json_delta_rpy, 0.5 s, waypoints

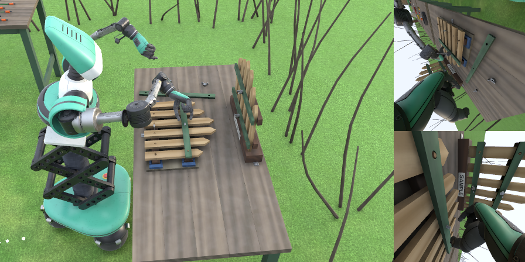R 565 -87 96, 5 -81 -58, 100 7 -2, 26, tips 15 18 124, 15 76 126, 7 43 74, -10 41 65, -21 39 59. L 433 327 199, 79 24 -57, -12 96 25, 33, tips 15 -14 124, 15 -79 125, 7 -43 74, -10 -40 66, -21 -39 59. Base. Camera 452 -1496 1405, 9 70 -70, 99 -10 2

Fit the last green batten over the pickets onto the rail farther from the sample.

{"right": {"position": {"x": -11.3, "y": 120.1, "z": 16.7}, "rotation": {"roll": 0.4, "pitch": 0.0, "yaw": 32.8}, "thumb": {"thumb_x": 0.2, "thumb_y": 0.1, "thumb_z": 0.0}, "middle": {"middle_x": 0.0, "middle_y": 0.2, "middle_z": -0.6}, "ring": {"ring_x": -0.1, "ring_y": -0.3, "ring_z": 0.1}, "little": {"little_x": 1.0, "little_y": -0.1, "little_z": -0.7}}, "left": {"position": {"x": -0.4, "y": 0.1, "z": -0.5}, "thumb": {"thumb_x": -0.3, "thumb_y": 0.3, "thumb_z": 0.0}, "index": {"index_x": 0.0, "index_y": -0.1, "index_z": 0.0}, "middle": {"middle_x": 0.0, "middle_y": 0.2, "middle_z": -0.5}, "ring": {"ring_x": -0.1, "ring_y": -0.2, "ring_z": 0.0}, "little": {"little_x": 0.0, "little_y": -0.2, "little_z": 0.7}}, "base": {"forward": 0.0, "left": 0.1, "turn_left": 0.0}}
